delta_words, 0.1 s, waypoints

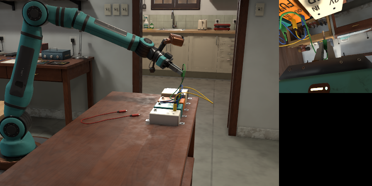R 206 282 1436, 81 50 -31, 36 0 93, 13. Camera 452, 0 26 96, 100 0 0

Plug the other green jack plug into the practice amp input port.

R left 1 down 42 tipaway 0 close 13
